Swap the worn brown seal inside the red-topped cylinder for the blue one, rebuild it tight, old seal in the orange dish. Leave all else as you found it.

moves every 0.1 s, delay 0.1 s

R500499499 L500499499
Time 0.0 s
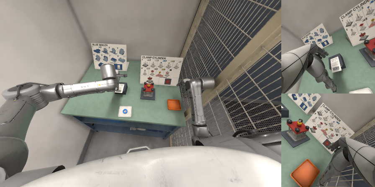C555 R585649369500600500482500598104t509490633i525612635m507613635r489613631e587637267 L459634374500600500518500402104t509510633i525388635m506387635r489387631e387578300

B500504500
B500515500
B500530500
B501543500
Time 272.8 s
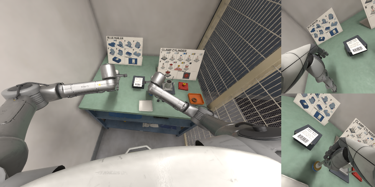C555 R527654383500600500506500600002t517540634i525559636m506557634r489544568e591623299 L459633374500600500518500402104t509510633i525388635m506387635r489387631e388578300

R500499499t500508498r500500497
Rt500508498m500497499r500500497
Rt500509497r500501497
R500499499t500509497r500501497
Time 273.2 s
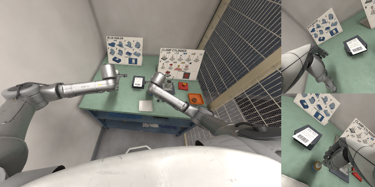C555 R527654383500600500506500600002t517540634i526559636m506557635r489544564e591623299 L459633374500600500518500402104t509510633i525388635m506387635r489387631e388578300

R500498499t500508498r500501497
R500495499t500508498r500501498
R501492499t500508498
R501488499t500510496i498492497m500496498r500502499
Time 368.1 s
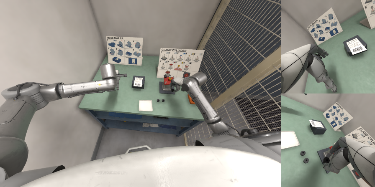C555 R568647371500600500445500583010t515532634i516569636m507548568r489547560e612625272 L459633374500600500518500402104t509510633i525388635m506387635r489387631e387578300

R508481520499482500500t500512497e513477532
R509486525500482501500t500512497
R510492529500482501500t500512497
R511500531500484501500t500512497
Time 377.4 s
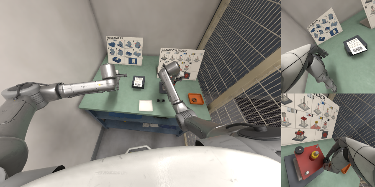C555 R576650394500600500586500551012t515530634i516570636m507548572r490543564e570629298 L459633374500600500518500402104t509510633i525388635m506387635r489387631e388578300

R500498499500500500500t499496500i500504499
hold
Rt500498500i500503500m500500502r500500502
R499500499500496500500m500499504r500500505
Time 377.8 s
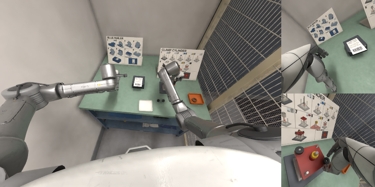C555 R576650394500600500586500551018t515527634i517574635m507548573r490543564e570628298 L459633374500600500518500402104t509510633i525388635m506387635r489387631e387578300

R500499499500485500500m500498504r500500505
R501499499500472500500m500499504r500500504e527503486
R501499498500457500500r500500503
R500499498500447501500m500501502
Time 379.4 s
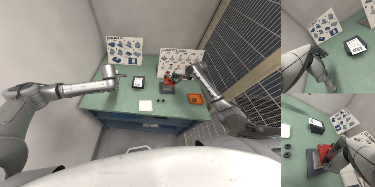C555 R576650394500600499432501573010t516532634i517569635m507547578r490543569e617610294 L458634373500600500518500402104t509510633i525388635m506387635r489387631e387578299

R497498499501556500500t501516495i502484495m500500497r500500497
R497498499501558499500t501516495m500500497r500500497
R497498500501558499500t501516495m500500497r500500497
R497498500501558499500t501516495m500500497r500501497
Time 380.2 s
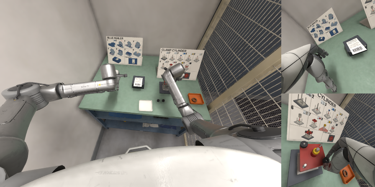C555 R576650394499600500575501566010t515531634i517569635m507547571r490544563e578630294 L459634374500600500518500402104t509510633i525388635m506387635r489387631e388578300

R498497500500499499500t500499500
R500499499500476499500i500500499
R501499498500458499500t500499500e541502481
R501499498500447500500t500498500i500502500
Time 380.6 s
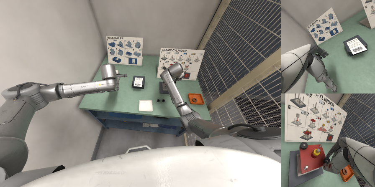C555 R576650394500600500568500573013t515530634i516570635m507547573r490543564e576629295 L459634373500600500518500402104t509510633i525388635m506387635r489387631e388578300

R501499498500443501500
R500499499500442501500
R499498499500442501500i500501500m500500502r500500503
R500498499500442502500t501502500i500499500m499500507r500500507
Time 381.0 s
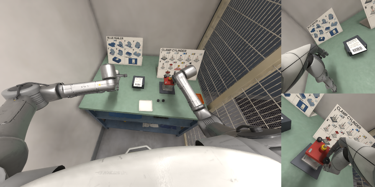C555 R576651394502600499492501600015t515528634i517572635m507547573r490543564e598626288 L459633374500600500518500402104t509510633i525388635m506387635r489387631e387578300

R501498499500443502500t501504500i500497500
R501497499500447503500
R500496499500458503500t500499500i500497500
R499496499500476502500i500497500m500500501
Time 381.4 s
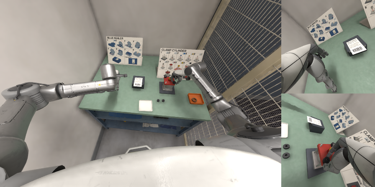C555 R576651394501600500420501560012t515530634i517570635m506547579r490543571e618607296 L458634374500600500518500402104t509510633i525388635m506387635r489387631e387578300

R499497499500501501500t500504499i500497499
R499498498500524501500t501512498i501491498m500500497r500501498e493516487
R499499498500542501500t502518496i502486496r500500497
R499499498501553500500t501516495i502486495m500500496r500500497e470537480
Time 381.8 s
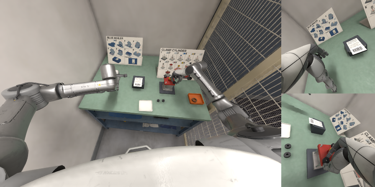C555 R576650394500600499432501573010t515532634i517569635m507547578r490544570e618609294 L459634373500600500518500402104t509510633i525388635m506387635r489387631e387578300

R498499499501557499500t501516495i502484494m500500497r500500497
R498498499501558499500t501516496i502483495m500500497r500500497
R498498500501557499500t501516496m500500497r500500497
R498498500501557499500t501516495i503484495m500500497r500500497
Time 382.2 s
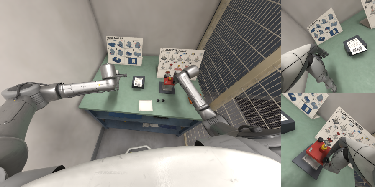C555 R576650394499600499507501600009t516532634i516568635m507547574r490544566e603624288 L458633374500600500518500402104t509510633i525388635m506387635r489387631e387578300

R498498499500557498500t501517495m500500497r500501497
R498498499500553498500t500511497i501491497m500500499r500500499
R498498500500543498500t500502500i499498500m500500501r500500501
R498498500500525498500t500499500i499500500m500500502r500499502
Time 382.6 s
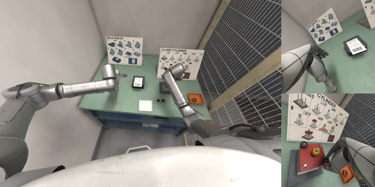C555 R577650394498600500575501566010t515531634i517568635m507547571r490544563e579629294 L459633374500600500518500402104t509510633i525388635m506387635r489387631e388578300

R498498499499499498500i500501500
R499499499499475499500t500499500r500500501e523501490
R501499499500457500500i500500499
R501499498500447500500t499496500i500502500
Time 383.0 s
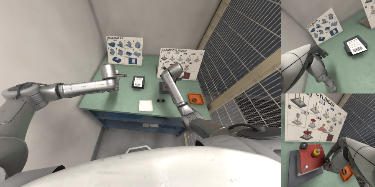C555 R576650394500600499568500574013t515530634i516570635m507547573r490543565e578629295 L459634373500600500518500402104t509510633i525388635m506387635r489387631e388578300

R500499498500444501500i500503500e557489483
R500499499500443501500m500500502r500500501
R500498499500442502500m500499503r500500503
R500498499500443502500t501505500i500497500m500500507r500500506
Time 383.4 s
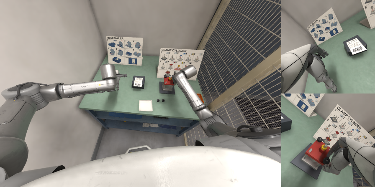C555 R576651394502600499492501600017t515526634i517573635m507547574r490544566e600625288 L459634374500600500518500402104t509510633i525388635m506387635r489387631e387578300

R500498499500443502500t501506500i500496500
R500497499500447502500t501506500i500496500e528462524
R501496499500458503500t500501500i499500500
R500496499500476503500t501506498i501495498m500500499r500500499
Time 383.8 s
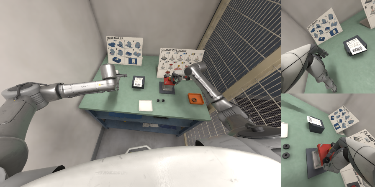C555 R576651394502600500424502565012t515530635i516570636m507547580r490544571e618609294 L458633374500600500518500402104t509510633i525388635m506387635r489387631e387578300

R499497499500501502500t501513496i502488496m500500496r500500497
R499498499500524501500t501515496i502486496
R499498498500542500500t501512497i501489497m500500496r500500497e485527480
R498497498500553500500t501514496i502488497m500500497r500500497
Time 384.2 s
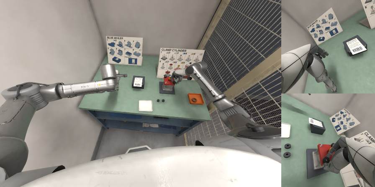C555 R576650394500600499432501573010t516532634i517569635m507547577r490544569e619608294 L458633373500600500518500402104t509510633i525388635m506387635r489387631e387578299

R498497499501557500500t501515496i502486496m500500497r500500497
R497498499501558499500t501515495i502484495m500500497r500500497
R497498499501557498500t501515495m500500497r500500497
R498497500501558498500t501516495m500500497r500501497
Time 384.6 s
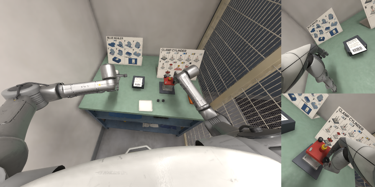C555 R576651394499600499507501600009t516532634i516569635m507547573r490544565e605623288 L458634374500600500518500402104t509510633i525388635m506387635r489387631e387578300

R498497500500557499500t501516495m500500497
R497497500500553499500t500510498i501492498m500500499r500500499
R497497500500542498500t500502500i500499500m500500501r500499501
R498497500500529498500t500501500i500501500m500500502
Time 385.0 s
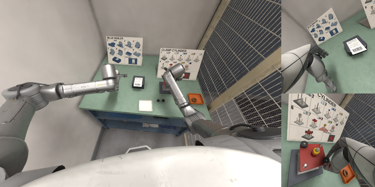C555 R576651394498600500575501566011t515531634i516569635m507547570r490544562e581629294 L459634374500600500518500402104t509510633i525388635m506387635r489387631e388578300

R499498500500515498500t500500499i500501500
R499498499
Rt500499500i500501500
Rt500498500i500502499
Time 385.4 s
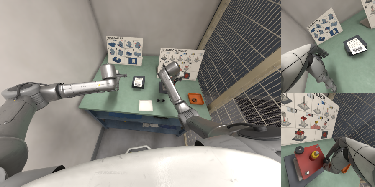C555 R576650394500600500586500550012t515530634i516571635m507547571r490544563e573628298 L459634374500600500518500402104t509510633i525388635m506387635r489387631e388578300

R500499499500496500500
R500499499500485500500i500501500m500500501r500500501
R500499499500471500500t500499500i500501501m500499503r500500504e528502487
R501499498500457500500i500501501m500498504r500500506
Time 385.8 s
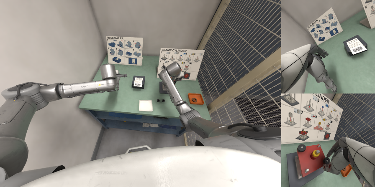C555 R576650394500600500573500568015t515528634i516573635m507547573r490543565e579629295 L459634374500600500518500402104t509510633i525388635m506387635r489387631e388578300

R501499498500447501500m500498504r500500505
R501499498500444501500m499500502r500500504
R501499498500443501500m499500502e560479490
R500499499500443502500m500501502
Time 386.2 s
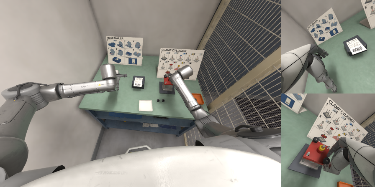C555 R576651394501600499514501599015t515528634i516574636m507545576r490543571e595627289 L459633374500600500518500402104t509510633i525388635m506387635r489387631e387578300

R500498499500442502500t500501501i500497500m500502504
R501497499500442502500t501503501i500494500e542458517
R501497499500448503500t501504500i500494500
R500497499500458503500t501506500i500495500
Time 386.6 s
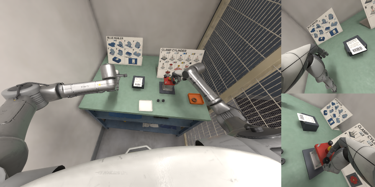C555 R576651394502600499436502577013t515529635i517570636m507547580r490543571e617612292 L458633374500600500518500402104t509510633i525388635m506387635r489387631e387578300

R500496499500476502500t501506498i501494498m500500499
R499497498500501501500t501512497i502488496m500500496r500500497
R499498498500524501500t501517495i502483494
R499497498500542500500t501517495i502484495m500500497r500500497e486528480
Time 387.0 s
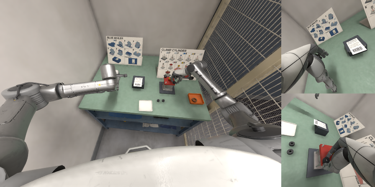C555 R576651394501600500422501562010t515532634i517568635m507547578r490543569e621605296 L459634373500600500518500402104t509510633i525388635m506387635r489387631e387578299

R499497498500553500500t502518495i503483495m500500497r500500497
R498497499501557500500t501517495m500500497r500500497
R498497499501558499500t501517495i503482494m500500497r500500497
R498497499501558499500t501517495m500500497r500500497
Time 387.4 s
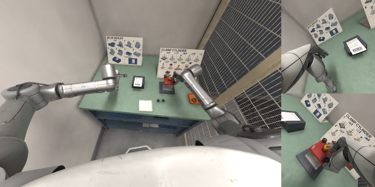C555 R576650394499600499485501599009t516532634i517568636m507548574r490543565e612618289 L458633374500600500518500402104t509510633i525388635m506387635r489387631e387578300

R498497500501558499500t501517495m500500497r500501497
R498497500501558498500t501517495m500500497
R498497499500553498500t501511497i501490497m500500499
R498497500500542498500t500502500i500499500m500500501r500499501
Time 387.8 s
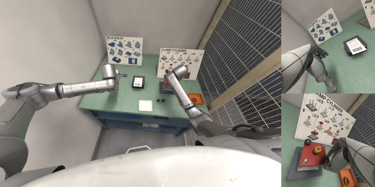C555 R577651394498600500563501577010t515532634i517567635m507548570r490544562e588628292 L459633374500600500518500402104t509510633i525388635m506387635r489387631e387578300

R498497500500525498500t500500499i500501500m500500502
R498497499500500498500t500500499i500501500
R499498499499476499500
R501499498499457500500t500499500i500500499e541499481
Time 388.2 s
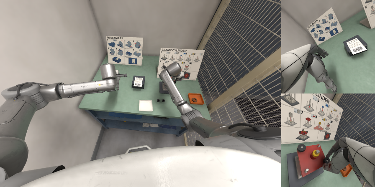C555 R576650394500600500578500563012t515530634i517570636m507548572r490543563e578628297 L459633373500600500518500402104t509510633i525388635m506387635r489387631e388578300

R501499498500447500500t499496500i500503499
R501499498501444501500i500505500m500500502r500500504
R500499499500443501500r500500506
R500498499500442502500i499501500m500500502r500500506
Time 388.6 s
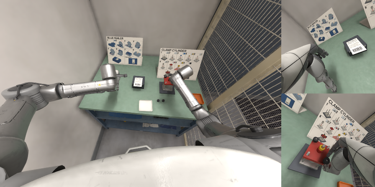C555 R576651394501600499513501599018t515527634i517574635m507548573r490543566e597626289 L459633374500600500518500402104t509510633i525388635m506387635r489387631e387578300

R500498499500443502500t500503501i499497500m500499507r499500504
R500498499500443502500t501504501i500495500
R500497499500448502500t501505500i500495500r500500501
R501496499500459503500t501506500i500495500
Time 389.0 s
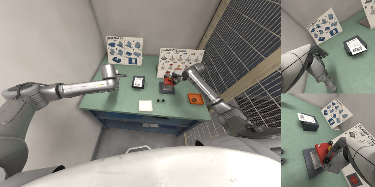C555 R576651394502600499436502576013t515529635i517571636m507546580r489543571e618611292 L458634374500600500518500402104t509510633i525388635m506387635r489387631e387578300

R500496499500476503500t500505499i500496499m500501499
R499497499500501502500t501510497i502490497m500500497r500501498
R499498499500524501500t502516495i503484495m500500496r500500497
R499498498500542500500t501516495i502486495r500500497e486528480
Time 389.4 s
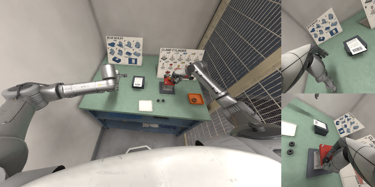C555 R576651394500600500422500562010t515531634i517569635m507547578r489544570e622604296 L458634373500600500518500402104t509510633i525388635m506387635r489387631e387578299

R498498498500553500500t501517495i502485495m500500497r500500497
R498497499501557500500t501516495m500500497r500500497
R498497499501557499500t501516495m500500497r500500497
R498497500501558499500t501516495m500500497r500501497
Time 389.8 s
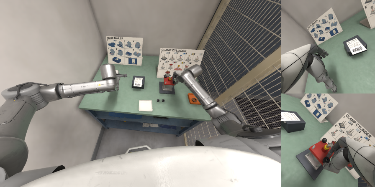C555 R576651394499600499486501599009t516532634i517569635m507547574r489544566e613617289 L458634374500600500518500402104t509510633i525388635m506387635r489387631e387578300

R498497500501558498500t501516495m500500497r500501497
R498497500500557498500t501516495m500500497r500501497
R498497500500553498500t501510497i501491497m500500499r500500499
R498497500500543498500t500502500i500499500m500500501r500500501
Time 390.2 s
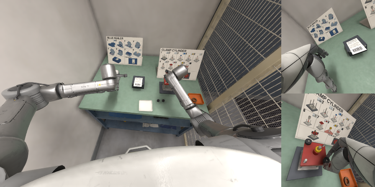C555 R576651394498600500563501578010t515532634i517568635m507547570r489545562e590628292 L459634374500600500518500402104t509510633i525388635m506387635r489387631e387578300

R498497499500525498500t500501500i500501500m500500502r500499502
R499497499500500498500t500499500i500501500
R500498499500476499500r500500501
R501499498500458500500t500499500i500500499e543499482
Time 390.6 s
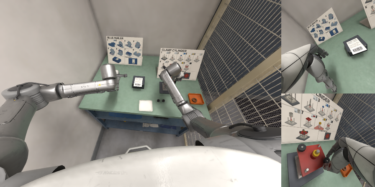C555 R576651394500600500578500563012t515530634i517571635m507547572r489544564e579628297 L459634373500600500518500402104t509510633i525388635m506387635r489387631e388578299

R501499498500448500500t499497500i500502500
R501499498500444500500
R500499499500443501500m500500502r500500501
R499499499500442502500i500501500m500500505r500499504
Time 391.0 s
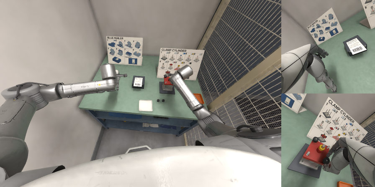C555 R576651394502600499513500599016t515528634i517572635m507547572r489544564e599625290 L459633374500600500518500402104t509510633i525388635m506387635r489387631e387578300

R500498499500443502500t501504500i499498500m499500507r500499507
R501497499500443502500t501506500i499496500
R501497499500448503500
R500496499500458503500t500501500i500499500
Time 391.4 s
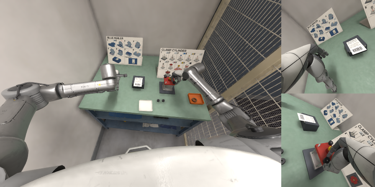C555 R576651394502600500436502577012t515531634i516570635m507547579r489543571e620610292 L458633374500600500518500402104t509510633i525388635m506387635r489387631e387578300

R499496500500475502500t500506498i501494498r500500499
R499497500500501501500t501513496i502488496m500500497r500500497
R499498499500525501500t501516495i502486496r500500497e494516487
R499498498500542500500t501513496i501490497m500500496r500500497
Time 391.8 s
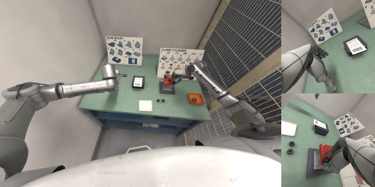C555 R576651394501600500422501562010t515532634i517568635m507547578r489543569e624602297 L459634373500600500518500402104t509510633i525388635m506387635r489387631e387578299

R499498498500552500500t501514496i501489497m500500497r500500497e474538480
R498498499501557500500t501515496i502486496m500500497r500500497
R498498500501558500500t501515495i502485495m500500497r500500497
R498497500501558499500t501515495m500500497r500501497
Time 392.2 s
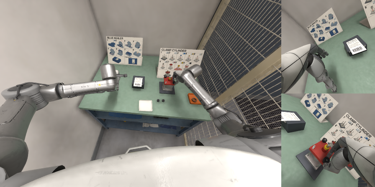C555 R576651394499600499486501599009t516532634i517569635m507547574r489543565e614616289 L458633374500600500518500402104t509510633i525388635m506387635r489387631e387578300

R498497500500558498500t501516495m500500497r500501497
R498497500500558498500t501516496i502486496m500500497
R498497499500553498500t501510498i502492498m500500499
R498497499500543498500t500502500i500499500m500500501r500500501
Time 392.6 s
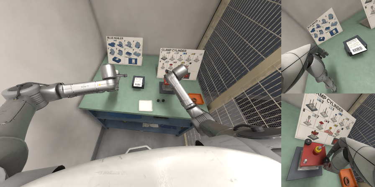C555 R576651394498600500563501577010t515532634i516568635m507547570r489544562e591627292 L459634374500600500518500402104t509510633i525388635m506387635r489387631e387578300

R498497500500529498500t500500499i500501500m500500502e472495521
R498497500500514498500t500500499
R499498499t500500499i500500499
Rt500499500i500501500
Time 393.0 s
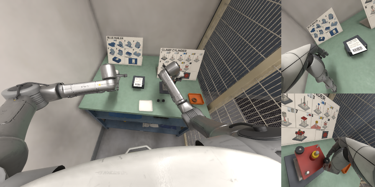C555 R576650394500600500586500551012t515530634i517570635m507547572r489544563e579627299 L459634374500600500518500402104t509510633i525388635m506387635r489387631e388578300

Rt500498500i500501500
R500499499500496500500
R500499499500485500500
R500499499500472500500m500500501r500499501
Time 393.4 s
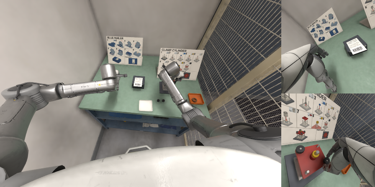C555 R576650394500600500584500555015t515528634i517572635m507547572r489544563e579627299 L459633374500600500518500402104t509510633i525388635m506387635r489387631e388578300

R501499498500457500500i500501500m500500502r500499503
R501499498500447501500t500499500m500500502r500499505e554492479
R501499498500444501500i500502500m500500502r500500506
R501499498500443501500t500499501m500500502
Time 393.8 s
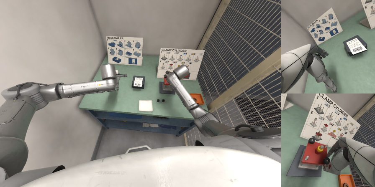C555 R576651394501600499534500594016t515528633i517573635m507547574r489543567e595626291 L459633374500600500518500402104t509510633i525388635m506387635r489387631e387578300

R500498499500442502500m500500502
R500498499500442502500t500501500i499499500m500500506r500500502
R500498499500443502500t501505500i500497500r500500501
R501497499500448503500t501505500
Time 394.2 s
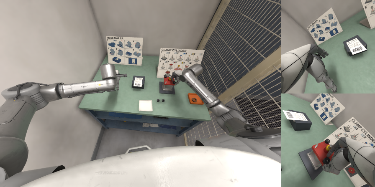C555 R576651394502600499452502588016t515528634i516573635m507546578r489543571e617613290 L459633374500600500518500402104t509510633i525388635m506387635r489387631e387578300

R501496499500458503500t501504500i500497500
R500496499500476502500t500499500i500497500
R499496499500501501500i500497501
R499498499500524501500t500501500i500498500e495516487
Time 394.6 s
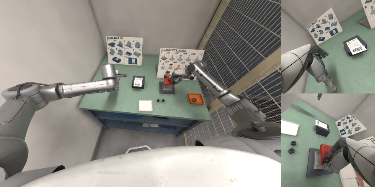C555 R576651394501600500417501555013t515530634i517570635m507547580r489543571e624600298 L458634374500600500518500402104t509510633i525388635m506387635r489387631e387578300

R499499498500542500500t501508498i501496498m500500499r500500499
R499499498500553500500t501514496i501490496m500500497r500500497e475539479
R499498499501557500500t501517495i502485495m500500496r500500497
R498498500501558499500t501515496i502484495m500500496r500500497
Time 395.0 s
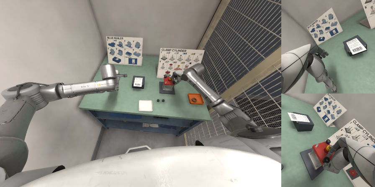C555 R576651394499600498465501594009t516533634i517569635m507547578r489543569e620610291 L458633374500600500518500402104t509510633i525388635m506387635r489387631e387578300

R498498500501558498500t501515496m500500497r500500497
R498498500501557498500t501515496m500500497r500500497
R499498500501557498500t501516496i502486496m500500497r500500497
R499498499500553498500t500510498i501492498m500500499r500500499
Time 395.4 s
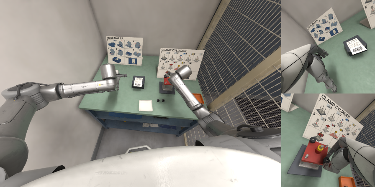C555 R576651394498600500546501589009t515532634i517568635m507547574r489543565e599625290 L459634374500600500518500402104t509510633i525388635m506387635r489387631e387578300

R498498499500543498500t500502500i500499500m500500501r500500501
R498498499500525498500t500500499i500501500m500500502r500500502
R499498499500499498500e502497504
R500498499499476499500t500499499i500500499e526498491
